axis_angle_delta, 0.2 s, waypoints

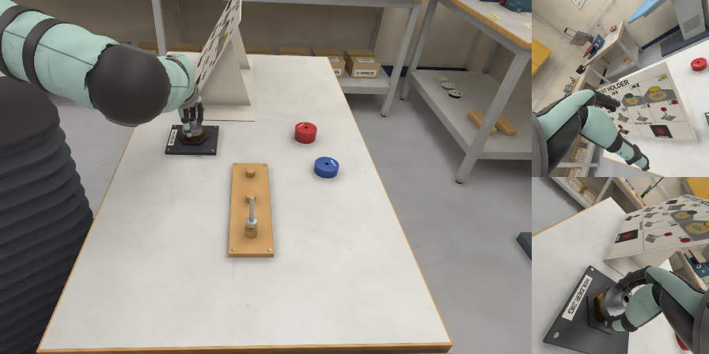R 412 -238 39, -1 0 -100, 82 57 -1, 41, tips 8 12 104, 21 65 105, 6 67 106. L 460 -82 333, 0 0 -100, -100 0 0, 81, tips 13 10 103, 18 -89 104, 3 -90 105. Base. Camera 19 -908 525, 54 55 -64, 74 -67 5

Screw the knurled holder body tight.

right position: 0.1 -0.1 0.0; rotation: 0.01 -0.01 -1.00 13.7; gripper: 2.4; thumb: 0.9 2.3 -0.4; index: -0.2 -0.9 -0.1; middle: -0.1 -1.3 -0.4
left position: 0.1 -0.1 0.0
base: 0.0 0.0 0.0
